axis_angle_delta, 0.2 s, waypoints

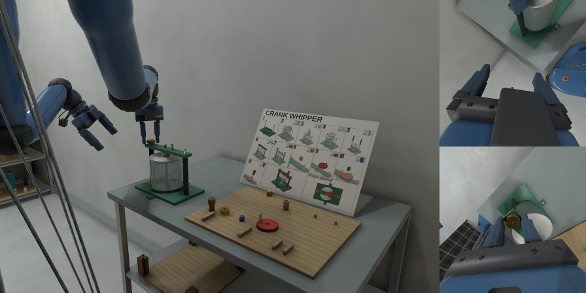R 489 195 172, 0 0 -100, 84 -54 0, 36. L 393 328 173, 50 -30 -81, -83 -44 -35, 94. Base. Camera -197 -710 453, 74 62 -27, 65 -76 0

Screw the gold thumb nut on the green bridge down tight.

right position: 0.0 0.0 0.0; rotation: 0.04 -0.01 1.00 1.3; gripper: 3.9
left position: 0.0 0.0 0.0
base: 0.0 0.0 0.0
